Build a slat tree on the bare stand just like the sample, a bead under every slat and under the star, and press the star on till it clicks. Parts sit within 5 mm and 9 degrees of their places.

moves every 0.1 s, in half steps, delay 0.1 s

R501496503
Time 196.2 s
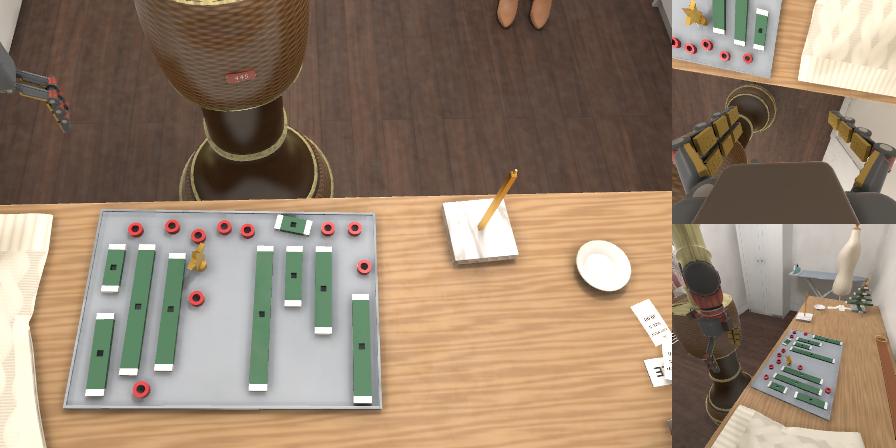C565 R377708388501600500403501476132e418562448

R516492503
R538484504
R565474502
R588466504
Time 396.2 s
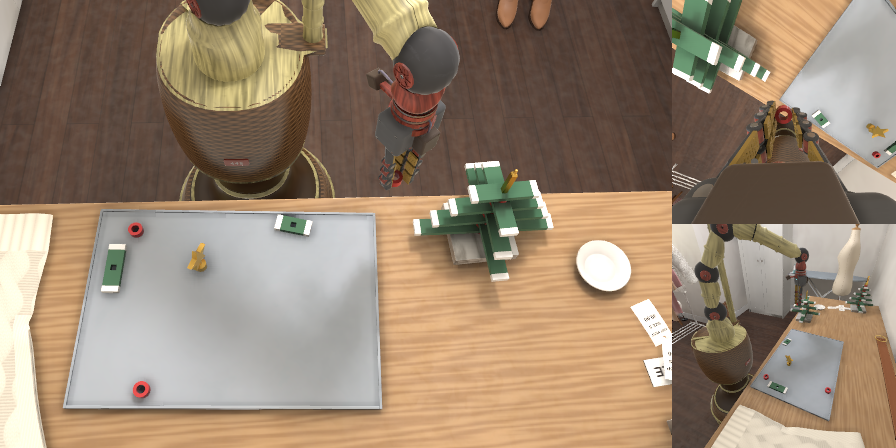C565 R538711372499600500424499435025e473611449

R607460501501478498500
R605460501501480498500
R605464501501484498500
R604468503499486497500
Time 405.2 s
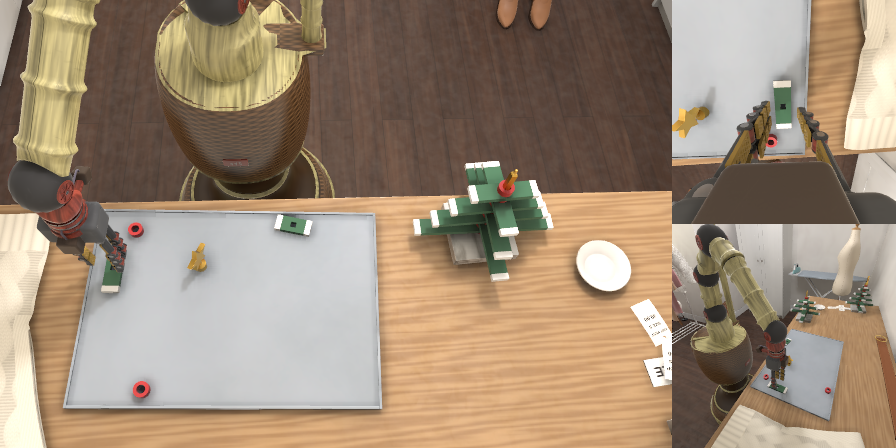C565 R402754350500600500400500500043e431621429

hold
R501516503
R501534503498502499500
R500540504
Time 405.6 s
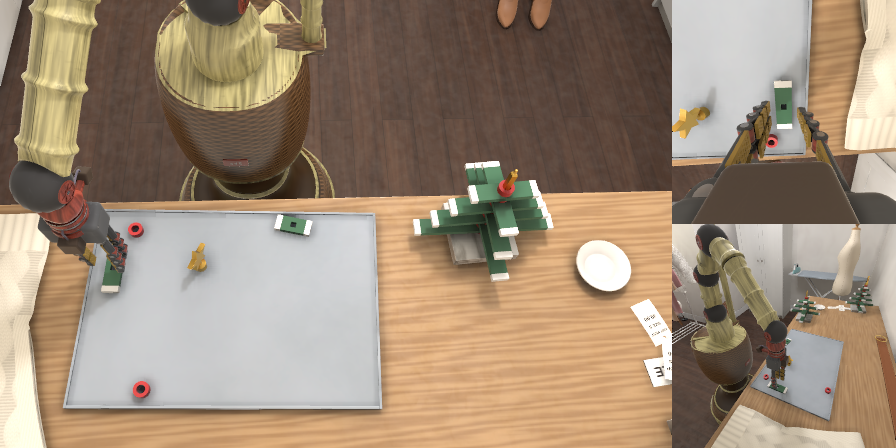C565 R402756350500600500400500500043e430623427

R501532503
R501522503
R502516501
R501508503
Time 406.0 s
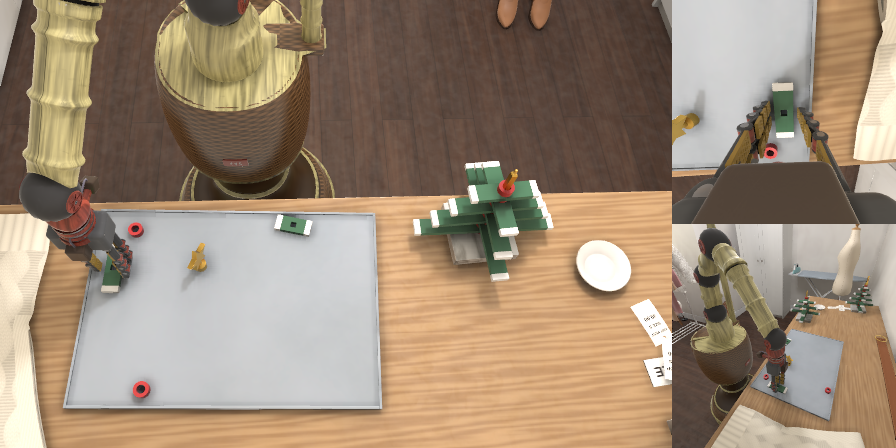C565 R402763350500600500400500501043e429625424

R501502503
hold
R501496503500500500460
R501496503500500500460
R502496501500500500460
hold
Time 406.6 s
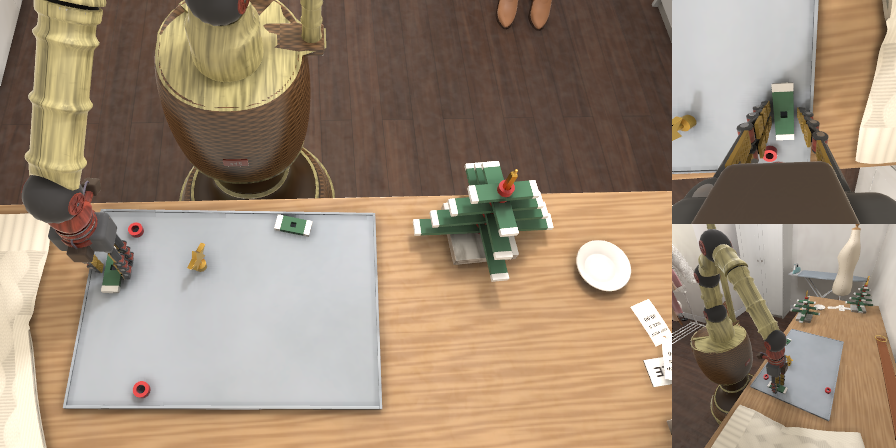C565 R402764350500600500400500501043e429625424

hold
R501498503
R501498503500500500463
hold
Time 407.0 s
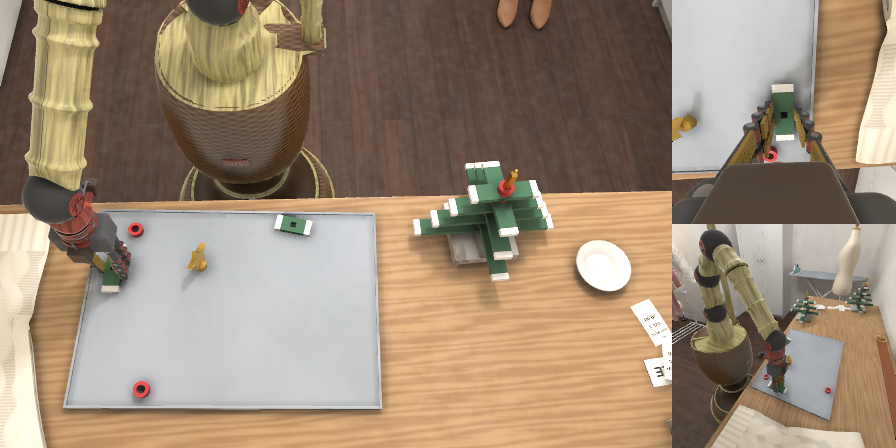C565 R403764350500600500400500501032e429625424

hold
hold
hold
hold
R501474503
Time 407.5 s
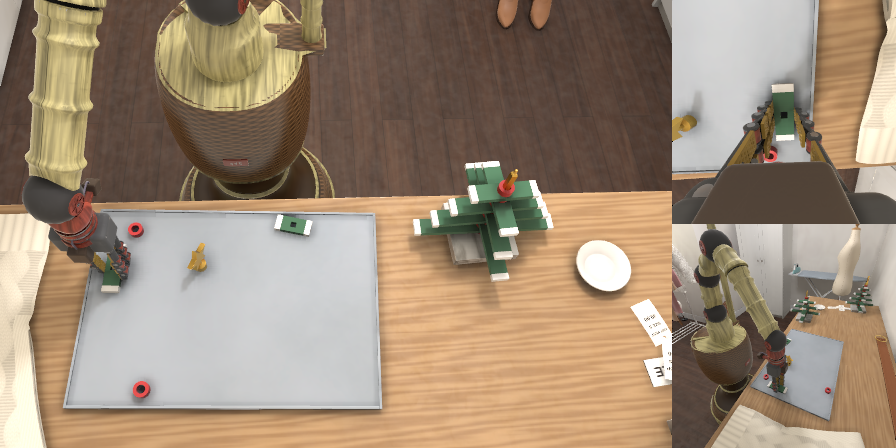C565 R403764350500600500400500501031e429625424

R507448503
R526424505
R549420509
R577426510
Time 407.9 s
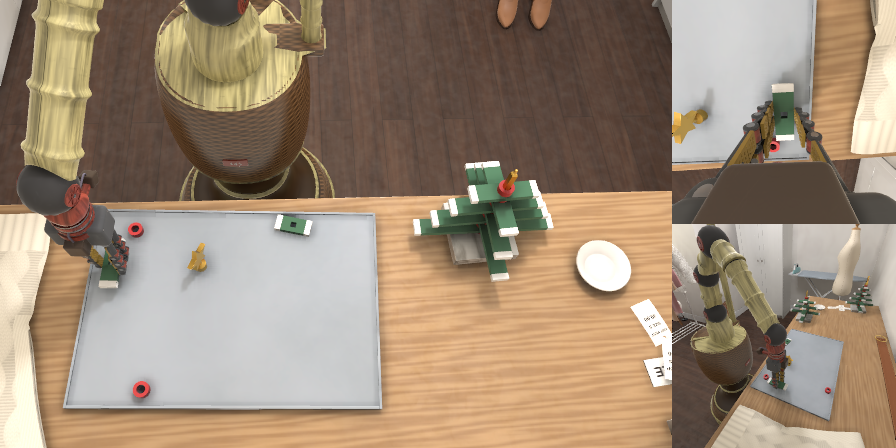C565 R406754351500600499400500501032e434619432

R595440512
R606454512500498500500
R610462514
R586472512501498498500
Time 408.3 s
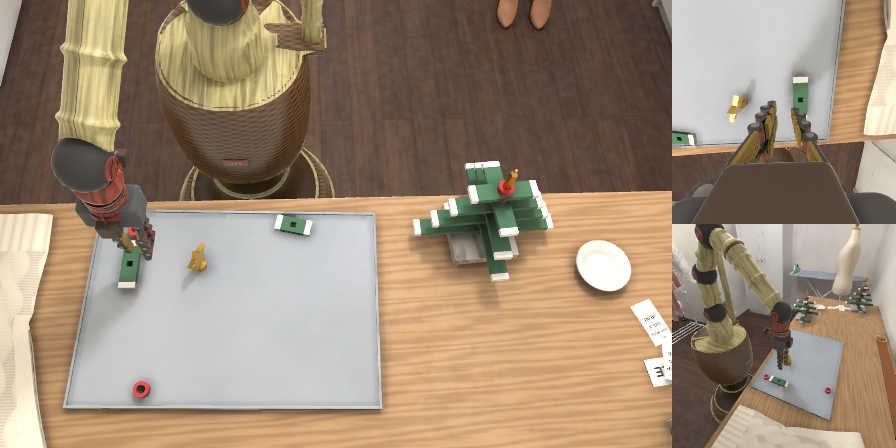C565 R425743353499600499400499500015e443614440

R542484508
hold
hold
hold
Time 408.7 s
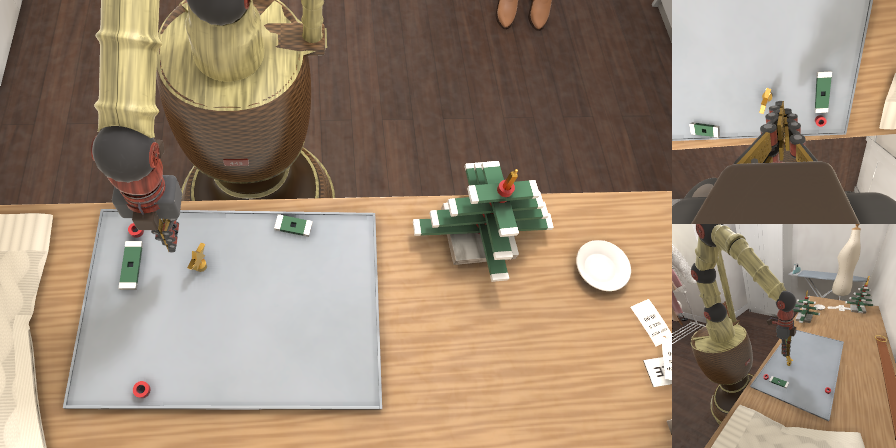C565 R434740354499600500400499500000e444614442

hold
R482508501500500500540
R461520500500500500540
R438534497500500500540
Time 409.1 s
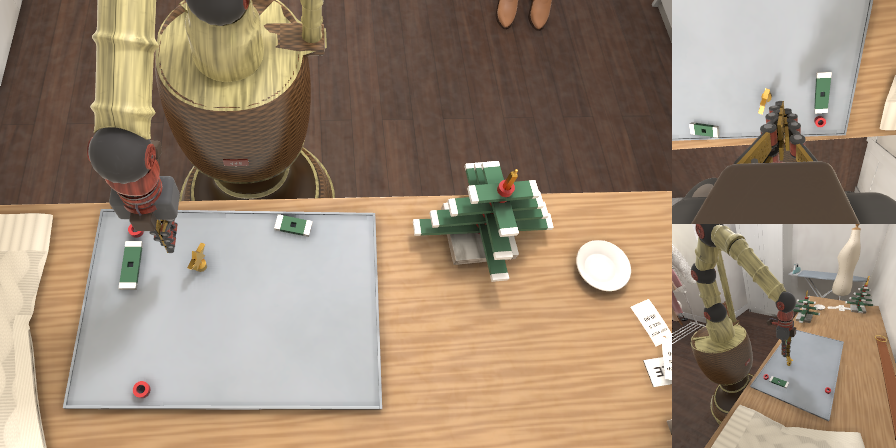C565 R431741354500600500400500500000e443614440

R425542495500498500540
R425542497500498500540
R431538498500500500534
R445528500
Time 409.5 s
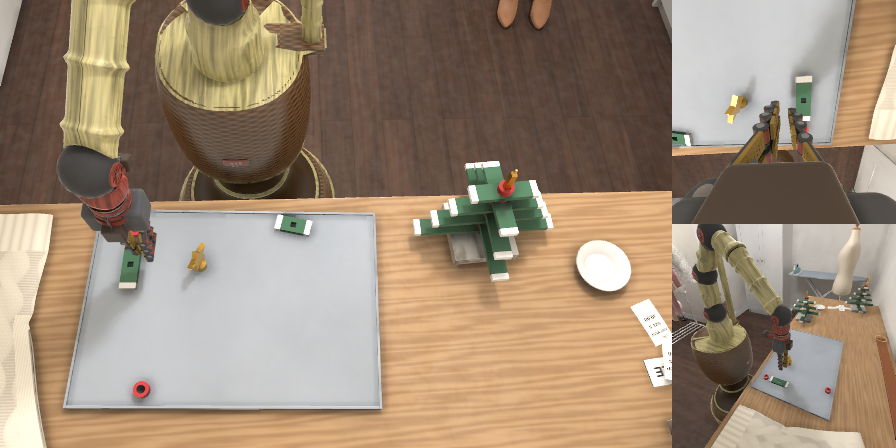C565 R417750352501600500400501499022e437618433

R462520501
R482508501
hold
hold
